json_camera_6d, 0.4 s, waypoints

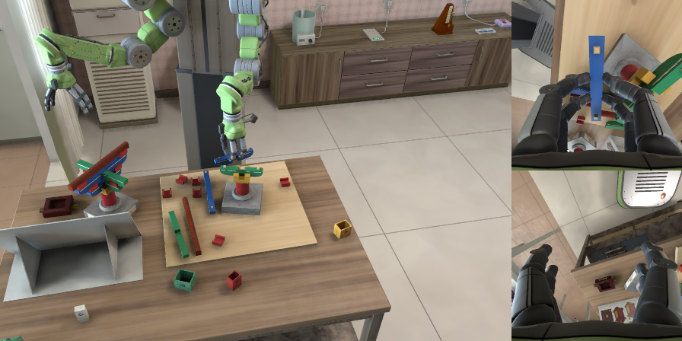R -687 -234 1720, 0 77 64, 99 9 -11, 126, tips 18 -74 147, 18 74 147, -18 74 147, -18 -74 147. L -76 -57 1625, 0 77 64, 45 57 -69, 13, tips 19 14 146, 18 -15 146, -18 -15 146, -18 14 146. Base. Camera 1937, 0 -77 -64
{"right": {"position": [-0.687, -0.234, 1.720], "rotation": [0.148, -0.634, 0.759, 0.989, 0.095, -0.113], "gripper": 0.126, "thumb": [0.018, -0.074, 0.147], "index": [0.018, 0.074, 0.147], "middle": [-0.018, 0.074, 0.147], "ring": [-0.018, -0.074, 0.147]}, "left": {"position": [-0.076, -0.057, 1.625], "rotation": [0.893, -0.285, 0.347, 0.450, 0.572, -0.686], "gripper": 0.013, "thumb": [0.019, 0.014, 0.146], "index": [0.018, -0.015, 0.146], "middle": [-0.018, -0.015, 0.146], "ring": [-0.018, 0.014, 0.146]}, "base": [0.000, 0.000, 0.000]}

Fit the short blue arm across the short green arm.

{"right": {"position": [-0.687, -0.234, 1.720], "rotation": [0.148, -0.633, 0.760, 0.989, 0.095, -0.113], "gripper": 0.126, "thumb": [0.018, -0.074, 0.147], "index": [0.018, 0.074, 0.147], "middle": [-0.018, 0.074, 0.147], "ring": [-0.018, -0.074, 0.147]}, "left": {"position": [-0.071, -0.073, 1.566], "rotation": [0.736, -0.431, 0.521, 0.676, 0.472, -0.565], "gripper": 0.000, "thumb": [0.019, -0.001, 0.139], "index": [0.018, 0.008, 0.135], "middle": [-0.018, 0.007, 0.136], "ring": [-0.018, -0.008, 0.136]}, "base": [0.000, 0.000, 0.000]}
